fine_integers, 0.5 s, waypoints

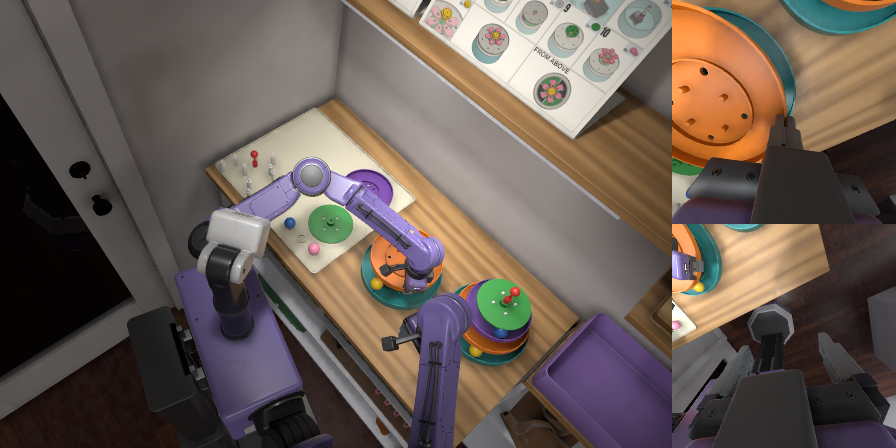R 371 -207 366, 0 0 -100, 0 -100 0, 94. L 534 13 109, 0 -1 -100, -48 -88 0, 3. Base. Camera 5 -383 1367, 29 45 -84, 90 -43 8
37087,-20675,36564,-31408,-8,-2,9400,53422,1334,10933,30382,-7803,47,344,0,0,0

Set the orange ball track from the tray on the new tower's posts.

37043,-20636,36581,-31405,-4,-3,9400,53428,1293,10051,30444,-7814,99,50,0,-1,0
